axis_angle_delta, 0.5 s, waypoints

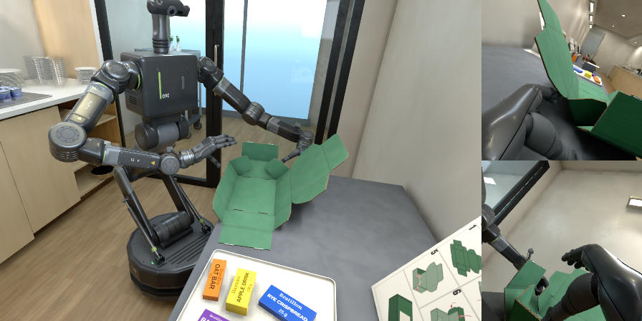R 402 -13 131, 30 83 -47, 20 43 88, 96, tips 15 -10 123, 21 104 125, 4 104 125, -13 105 122, -28 103 103. L 552 226 46, -27 -86 -44, -90 38 -19, 96, tips 15 11 123, 24 -104 125, 6 -104 126, -10 -40 66, -22 -39 60. Base. Camera 1058 -705 557, -57 69 -43, 75 66 5

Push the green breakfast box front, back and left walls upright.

right position: 0.4 3.7 -3.1; rotation: 0.66 0.64 0.39 0.2; thumb: 0.1 0.1 0.0; index: 0.0 0.0 0.0; middle: 0.0 0.0 0.0; little: 0.0 0.0 0.0
left position: 2.4 -3.5 -0.1; rotation: 0.49 -0.42 0.76 0.2; thumb: 0.0 0.0 0.0; middle: 0.0 0.0 0.0; ring: 0.0 0.0 0.0; little: 0.0 0.0 0.0
base: 0.0 0.1 0.0
